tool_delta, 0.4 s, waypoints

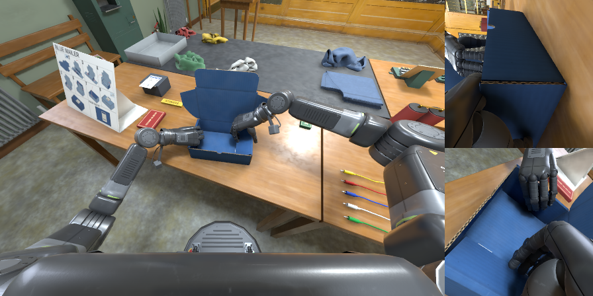R 75 493 390, -2 100 0, -99 -2 14, 60, tips 15 -18 121, 21 57 126, 4 57 125, -13 58 121, -27 60 109. L -107 521 417, 26 70 67, -96 17 20, 6, tips 12 -24 124, 21 -43 123, 5 -45 125, -12 -47 121, -27 -50 109. Base. Head 0 53. Camera 549, 0 82 57, 100 0 0

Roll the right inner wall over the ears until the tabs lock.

R501499508501501500488t500511503i500494499m500499500r500495500l500495500 L511502511501496501494t504491499i499504498m500503498r501502499l500500500 B500500500 E501499
